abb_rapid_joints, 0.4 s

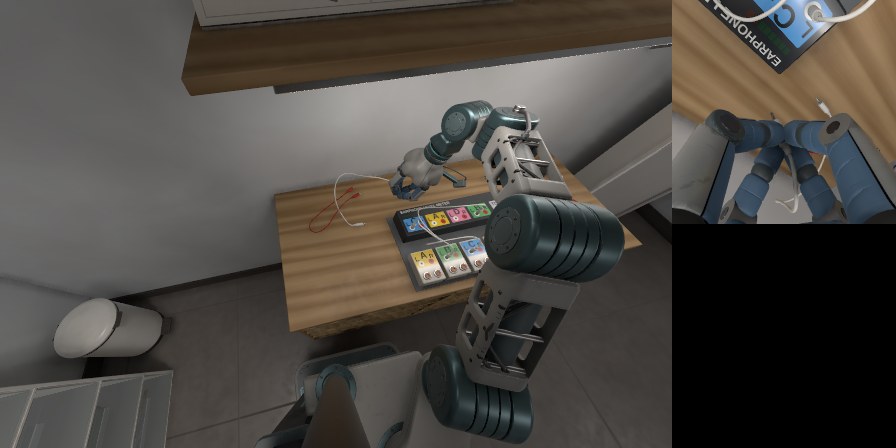R joints -54 -13 34 71 -41 66 -77, 231 603 164, -22 15 -96, -97 -6 21, 5, tips 0 -12 156, 11 0 158, 0 12 157, -11 0 158. Torso joints 523. Base. Head 78 60. Camera -46 229 698, 10 49 -87, 98 -21 0
MoveAbsJ [-53.8,-13.0,34.1,70.9,-41.1,66.3,-76.7], vmax, fine, tool0;
g_MoveTo 5.2;
Set_thumb [0.0,-12.3,155.8];
Set_index [11.5,0.0,157.8];
Set_middle [0.0,11.8,156.9];
Set_ring [-11.2,0.0,157.7];
Set_torso [522.8];
Set_base [0.0,0.0,0.0];
Set_head [78.1,60.0];

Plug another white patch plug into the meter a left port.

MoveAbsJ [-47.7,-2.0,34.8,74.2,-58.9,61.1,-47.2], vmax, fine, tool0;
g_MoveTo 0.0;
Set_thumb [0.0,16.6,135.0];
Set_index [-32.8,0.0,119.1];
Set_middle [0.0,-29.9,120.7];
Set_ring [33.0,0.0,119.1];
Set_base [-0.1,0.0,0.0];
